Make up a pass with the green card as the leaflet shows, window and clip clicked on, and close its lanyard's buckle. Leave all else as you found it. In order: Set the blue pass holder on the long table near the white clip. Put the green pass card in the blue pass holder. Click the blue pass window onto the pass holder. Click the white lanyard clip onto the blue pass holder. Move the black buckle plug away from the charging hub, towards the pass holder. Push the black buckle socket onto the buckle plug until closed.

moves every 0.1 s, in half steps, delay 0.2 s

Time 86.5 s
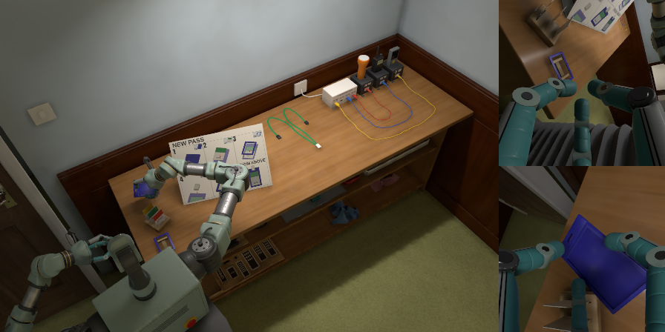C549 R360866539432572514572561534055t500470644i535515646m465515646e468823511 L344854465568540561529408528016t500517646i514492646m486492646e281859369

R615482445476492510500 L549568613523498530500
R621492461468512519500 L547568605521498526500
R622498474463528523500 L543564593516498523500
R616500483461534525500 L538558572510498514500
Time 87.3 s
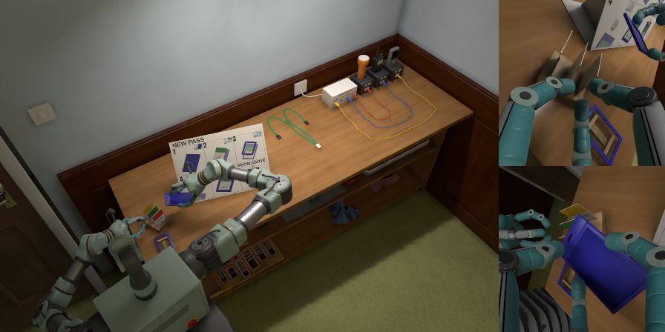C549 R401861523420559494558580513055t500470644i535515646m465515646e507816489 L361876502556543571554417508018t500517647i515491646m485491647e299868398

R508498496496504502500
hold
hold
hold
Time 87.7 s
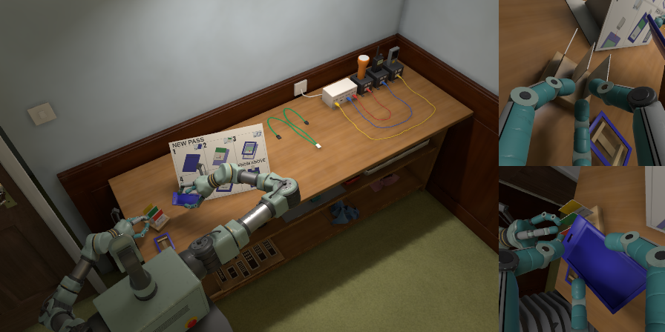C549 R407862522416555496555584502055t500470644i535515646m465515646e512814484 L362879505555544571555417508018t500517647i515491646m485491647e302869400

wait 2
R498496496 L498498496
R496496495
L497496498
hold
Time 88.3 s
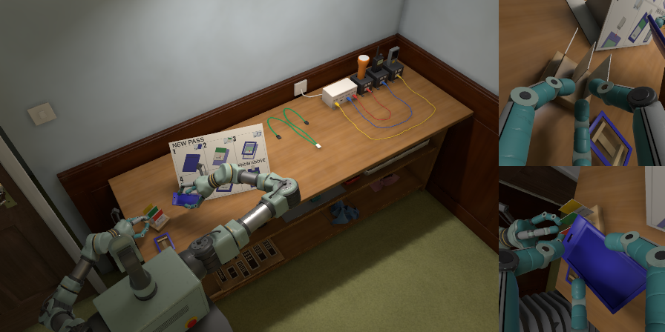C549 R407862522416555496555584502055t500470644i535515646m465515646e512814484 L362880505555544571555417509018t500517647i515491646m485491647e302869400

hold
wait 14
L502500501
L504502505500502500500
L507506512
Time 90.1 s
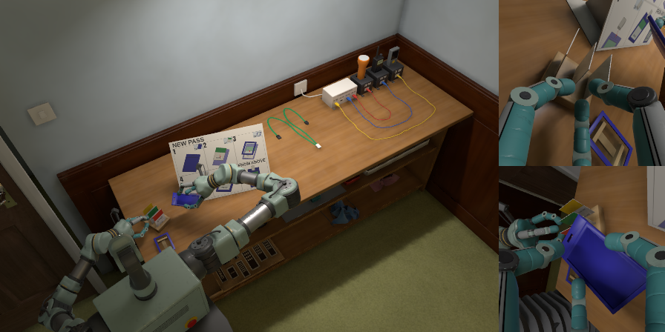C549 R407862522416555496555584502055t500470644i535515646m465515646e512814484 L362879505555544571555417509018t500517647i515491646m485491647e302869400

L509510518500504500500
L513512521
L515510520
L514508515
